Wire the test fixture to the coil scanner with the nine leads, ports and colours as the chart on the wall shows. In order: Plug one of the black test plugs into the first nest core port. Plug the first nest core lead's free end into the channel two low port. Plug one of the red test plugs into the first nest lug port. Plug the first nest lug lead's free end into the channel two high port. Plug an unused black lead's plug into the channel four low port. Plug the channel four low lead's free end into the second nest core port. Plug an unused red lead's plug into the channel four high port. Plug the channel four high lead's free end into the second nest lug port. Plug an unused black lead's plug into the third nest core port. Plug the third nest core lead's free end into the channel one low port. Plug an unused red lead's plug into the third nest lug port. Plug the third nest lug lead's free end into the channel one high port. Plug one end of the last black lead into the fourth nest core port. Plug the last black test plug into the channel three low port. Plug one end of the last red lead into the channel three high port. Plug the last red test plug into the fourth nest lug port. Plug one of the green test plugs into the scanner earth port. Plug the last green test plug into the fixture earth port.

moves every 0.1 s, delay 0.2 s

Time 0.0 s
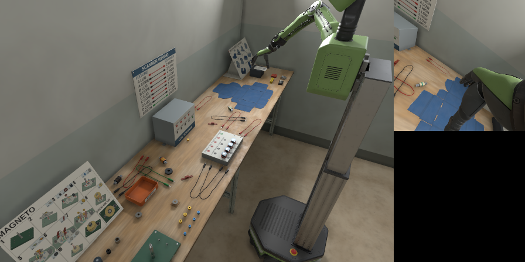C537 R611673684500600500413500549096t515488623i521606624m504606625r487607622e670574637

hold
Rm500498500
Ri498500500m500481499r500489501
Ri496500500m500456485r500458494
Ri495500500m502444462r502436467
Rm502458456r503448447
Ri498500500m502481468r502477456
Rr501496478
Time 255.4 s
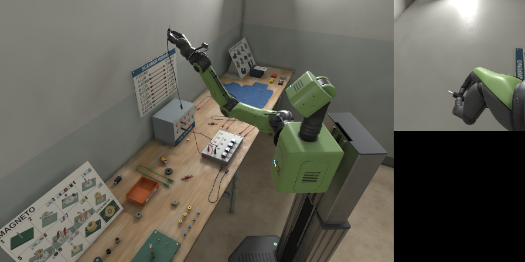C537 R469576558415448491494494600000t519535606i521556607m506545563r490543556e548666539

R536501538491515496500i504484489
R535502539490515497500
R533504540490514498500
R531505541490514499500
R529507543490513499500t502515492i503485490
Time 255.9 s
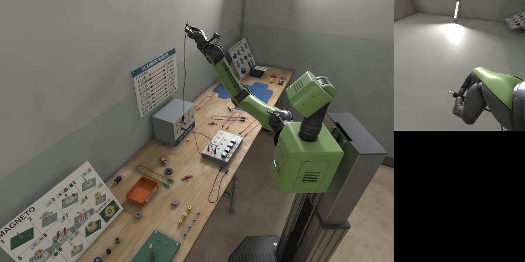C537 R488577580413457524522510597000t519536606i519556607m506545563r490543556e562658547

R528508544489512500500t502512494i503488492m500500499r500500499
R526510544490511501500t501510495i502489493
R524513544490510501500t501508496i502491494
R522515545491509502500t501507497i501491495
R521517545491508503500t502509496i499490493
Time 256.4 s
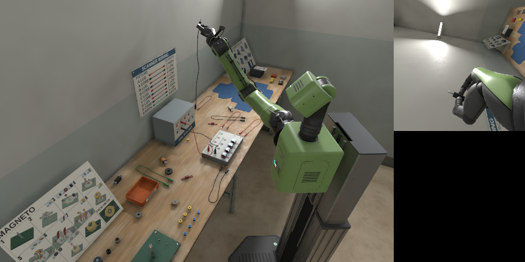C537 R503582605421465550543527586000t519535606i521556607m506545562r490543555e569653550

R519521544492507502500t502507497i501493495
R517523544493506502500t502509496i502491495
R516525544493505503500t501511495i502490494
R515527543494504504500t501513493i502488492m500500501r500500501
R514529541495503504500t502515492i503486491
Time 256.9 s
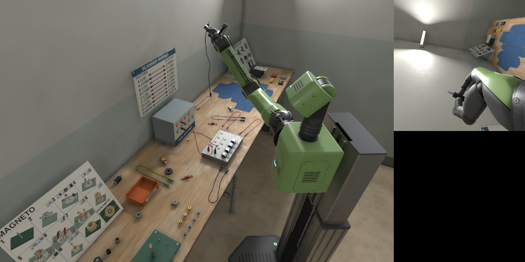C537 R513593631430471565552542575001t519535606i519556607m506545562r490543555e572651551

R515531540497503504500t502517491i503485489
R514532538498502504500i503484489
R514532534498501504500
R512529528498500504500
R510525521499500503500
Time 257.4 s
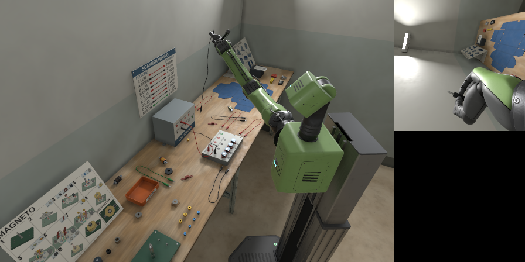C537 R521610654435470570552551569000t519536606i519556607m506545563r490543556e572651551

R508520514500500502500
R506514509500500502500t502515492i503485490
R504508505t502510495i502489493m500500499r500500499
Rt501506498i501492496
Ri500492495
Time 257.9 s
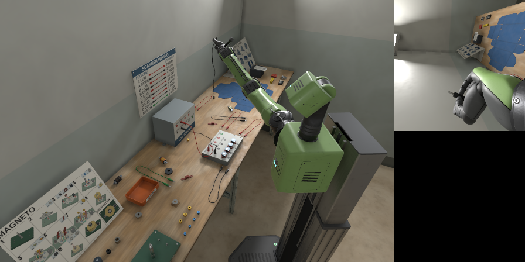C537 R526621663437468570549554569000t518536606i519556607m506545563r490543556e572651551

Rt502507497
hold
hold
hold
hold
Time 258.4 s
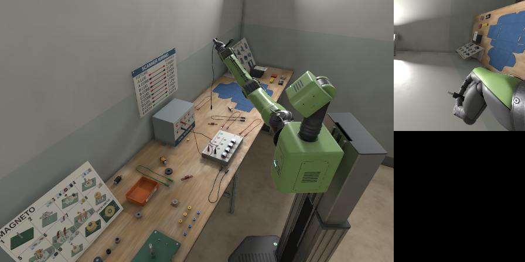C537 R526621663437468571549554568001t519535606i519556607m506545562r490543555e572651551

hold
hold
hold
hold
hold
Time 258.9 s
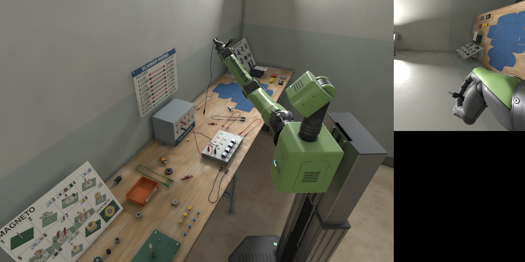C537 R526621663437468571549554568001t519535606i519556607m506545562r490543555e572651551

hold
hold
hold
hold
hold
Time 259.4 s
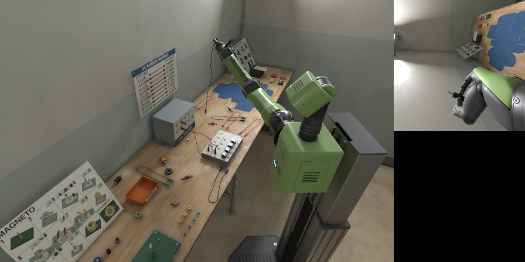C537 R526621663437468571549554568001t519535606i519556607m506545562r490543555e572651551

hold
hold
hold
Rt501508496i501493496m500500501r500500501
hold
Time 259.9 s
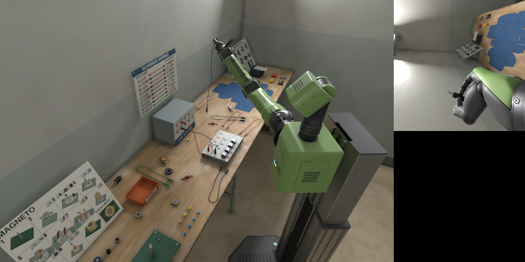C537 R526621663437468571549554568001t519535606i519556607m506545562r490543555e572651551

hold
hold
hold
hold
hold
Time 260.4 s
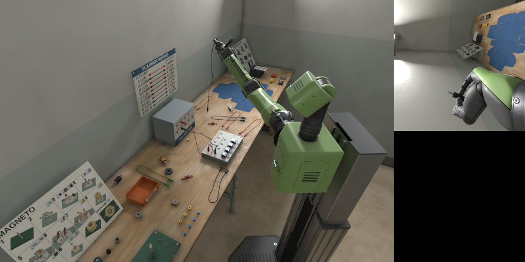C537 R526621663437468571549554568001t519535606i519556607m506545563r490543556e572651551

hold
R500509501498501499500
R499519502496502498500
R498520502496502497500
R499516501497502498500
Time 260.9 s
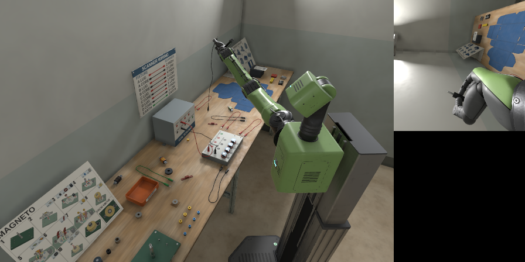C537 R526624664437470572550555567001t519535606i519556607m506545563r490543556e572652551

R499513500497502498500
R499512499497501498500
R498512499496501498500
R498513498496502498500
R497515497496502497500
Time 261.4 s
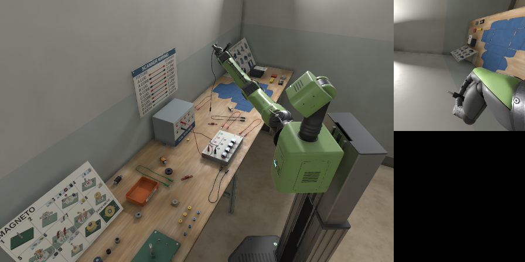C537 R525633664438477575554557562001t519535606i519556607m506545563r490543556e571653551

R495519495495503495500
R491523490493504494500
R488527484491505492500
R486530478490506490500
R485531472489506488500t501509495i502492496
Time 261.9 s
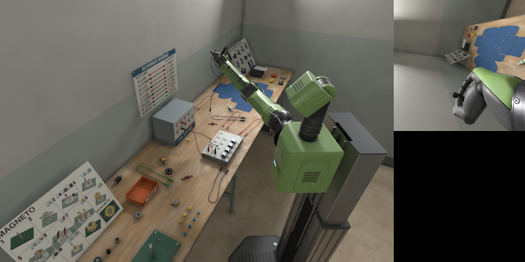C537 R522644661441490581563558552001t519535606i519556607m506545563r490543556e570657550

R487531467490506486500t501511494i502490495
R490530465490506484500t501513493i502489493
R493528465491504483500t501514492i502487492
R494527465492503483500t502516491i502485490
R495526465493501482500t502518490i501484489
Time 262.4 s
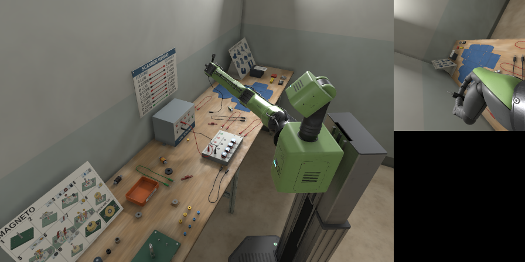C537 R516662645452520586581547534000t518536606i521556608m506545563r490543556e569665548

R496525466494500482500t503517490
R496524468494498482500
R496523470494496482500
R497523471494495482500
R497524472494494483500
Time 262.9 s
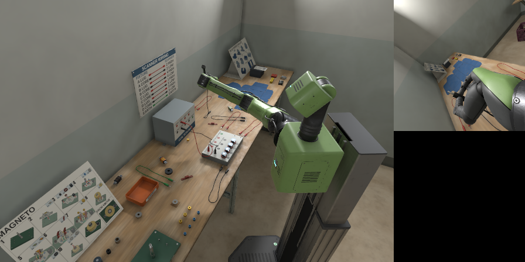C537 R514677627463544582593521531000t518536606i519556607m506545563r490543556e571672547

R497523474494494483500
R497523476494493484500
R497524478494492484500
R497524479493491484500t503515491i503485490
R497524480493491485500t502511494i502489493m500500499r500500499
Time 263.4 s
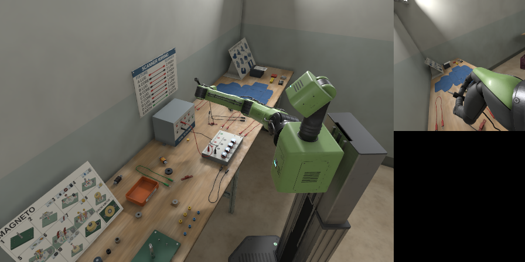C537 R513691612471562573591494541000t518536606i519556607m506545563r490543556e573679546

R497525480493490486500t501508496i501492495
R496526481493489486500t501507497i501493496
R497526481493489486500
R497527479493489487500
R496527478492489487500
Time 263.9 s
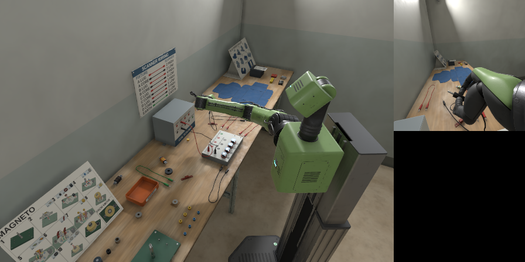C537 R512706600479578559577476559000t519536606i519556607m506545562r490543555e575685543

R496528478491489487500
R496528479491489488500
R495527482491490490500
R493523485491492493500
R491518489493494495500
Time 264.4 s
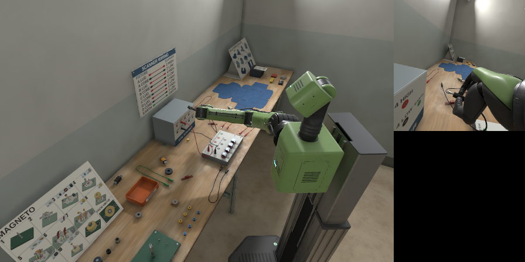C537 R511721588488590543556470577000t519535606i519556607m506545562r490543555e576693539

R491514493494495497500
R495508496
R498502498499499500500
hold
hold
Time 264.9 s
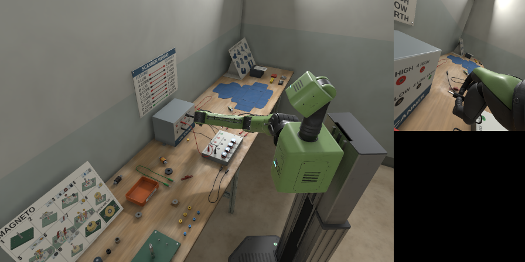C537 R508729584492594533547475584000t519535606i519556607m506545562r490543555e574697536

R493503505498500501500
R487507509495500502500
R484510510494501503500
R483509510494501503500t501509495i502491495m500500501r500500501
R483506509494500503500t501511494i502489494
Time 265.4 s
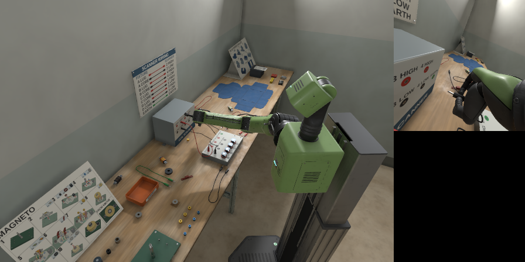C537 R504731586490595528548480586000t519535606i519556607m506545562r490543555e568697534

R485504507495499503500t501513493i503488493
R488502506496499502500t501515492i503486491
R490501504497500502500t501514492
Rt501509495i502491494m500500499r500500499
R499500500t501507497i502493496
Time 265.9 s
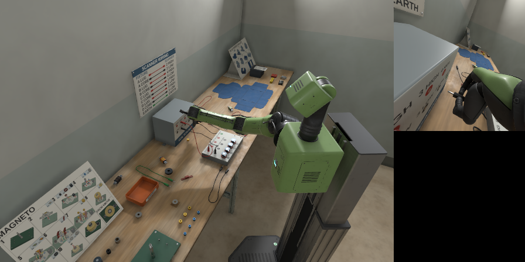C537 R496734590486597518548490587000t518536606i519556607m506545563r490543556e559696531

hold
hold
hold
hold
hold
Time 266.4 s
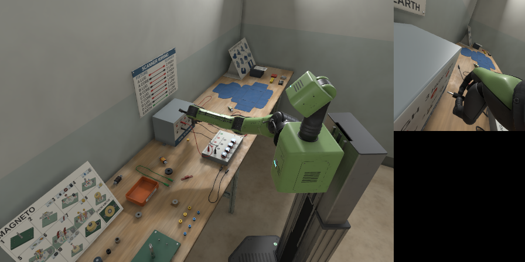C537 R495734590485597518548491587000t518536606i520556608m506545562r490543555e559696531

hold
R498499501500501501500
R496500502500501503500
R495500502500501503500
R496500502
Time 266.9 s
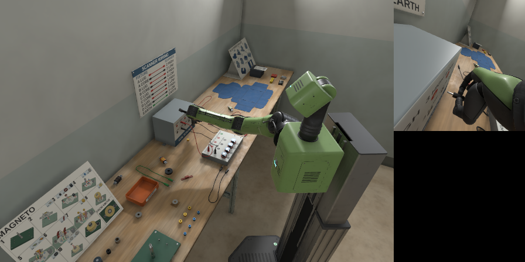C537 R494734590483597518549492587000t518536606i520556608m506545562r490543555e559695531

hold
R498500500500500501500
R497500501
R497500502500500501500
R498500501500500501500
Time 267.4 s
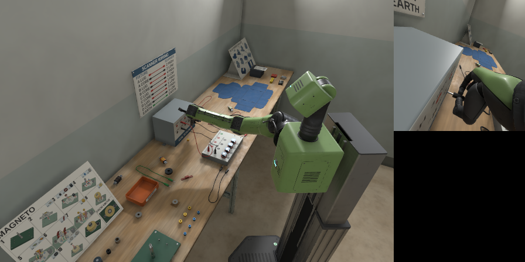C537 R492734591481597518550494586000t518536606i520556608m506545562r490543555e557695531

R498500501501499501500
hold
R499500500500500501500
hold
hold
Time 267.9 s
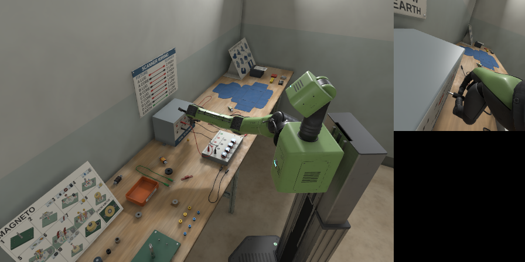C537 R491735592479596518549494587000t518536606i520556608m506545562r490543555e557695531

R500499500
hold
hold
R500500500
R499500501
hold
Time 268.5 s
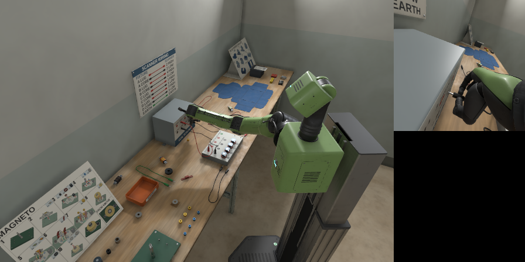C537 R491735592479596518549495587000t518535606i520556608m506545562r490543555e557695531

R499500500
hold
hold
R497499500501499501500
R496499501501499502500
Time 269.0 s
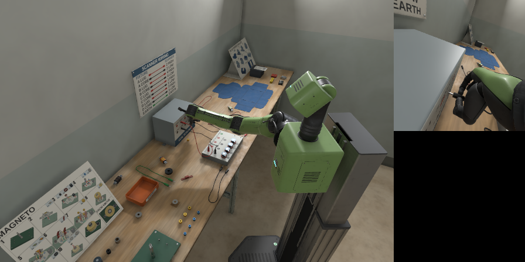C537 R491735592479596518549495587000t518535606i520556608m506545562r490543555e557695531

R496499502500499502500t502509495i500492495m500500501r500500501
R495500502t503510494i501490494
R496501501500499501500t503512493i501488493
R497501501t503514492i502487492
R496500501500499502500t503516491i501484489
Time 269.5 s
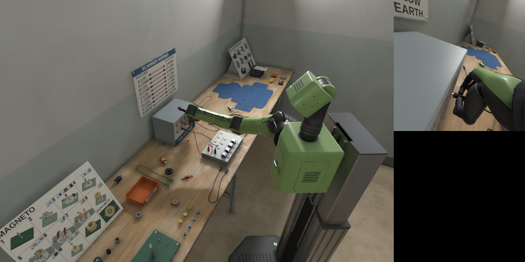C537 R489735593476595518548496587000t519536606i522557608m506545563r490543556e556695531

R495499500t504517490i501482487
R496499501t504517490i503484489
R497498502500500501500
R498498503
R497499504
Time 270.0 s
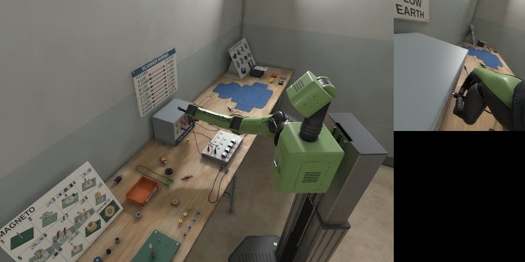C537 R488734593474595518548497588000t518536605i519556608m506545563r490543556e556695530

R497500503500499501500
R497501503
R497502502
R496501501
R496500501500500501500
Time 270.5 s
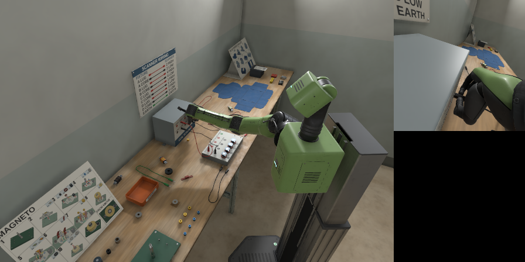C537 R488735594473595518547497588000t517536605i519556607m506545563r490543556e556694530

R496500501
hold
R496499502
hold
hold
hold
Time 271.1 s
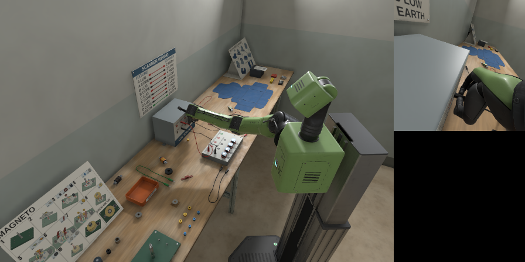C537 R487734594472594518547497588000t517536605i519556607m506545563r490543556e555694530

R499500501499500499500t504513493i502487492
R502499499499501498500t502505498i501495498
R502499499499501498500t500499500i499500500
Rt499498500i499502499
Rt499497500i499503499
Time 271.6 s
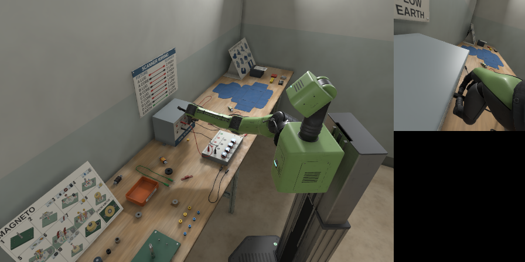C537 R488734593474595517548497588001t518535606i519557608m506545563r490543556e555694530

Rt500496500i500504499
Rt500494501i499507500m500499505r500498504
Rt500497500i499505500m500498507r500499505
R501500500t500499500m500498507r500499505
Rm500500506r500499505
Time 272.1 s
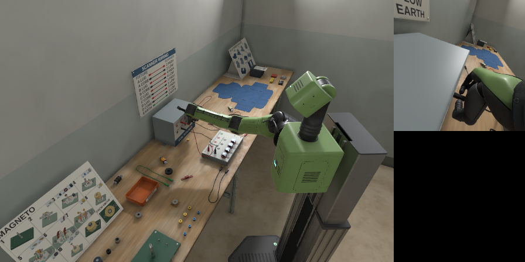C537 R488734593475595517548497588010t517529606i518564607m506544567r490542559e555694530

R501500500m500500505r500499505
Rr500499504
Rr500499502
hold
R504494498501501499500t500498500i500502500
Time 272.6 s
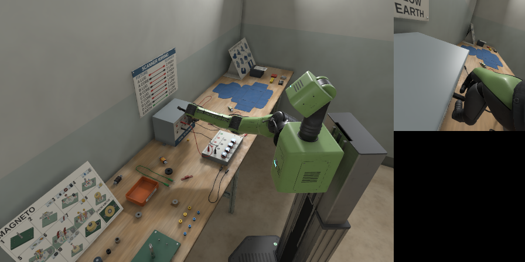C537 R488734593475595517548497587010t517530606i518565607m506543574r490541566e555694530

R510484495502502497500
R516474491504503495500
R522466486506503494500
R523462485508500493500
R519462487509494492500
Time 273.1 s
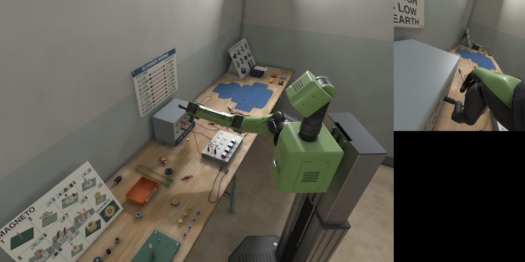C537 R495724590482595524551489585013t517528606i518567607m506543574r490540566e561693534

R512467490509490491500
R506475494508487492500
R502482495507486491500
R501486494506486490500
R502489493505487490500
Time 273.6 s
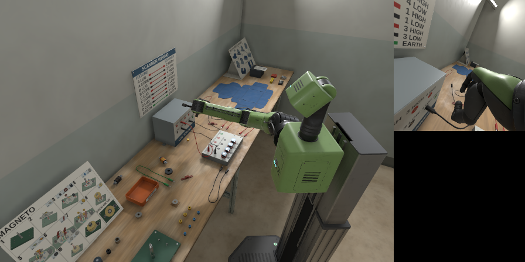C537 R501708586490592537531468589013t517528606i518567607m506543574r490540566e571689540

R503493491505488489500
R503496490505488489500
R504498489504488488500
R505499488504488487500
R505500488504488487500
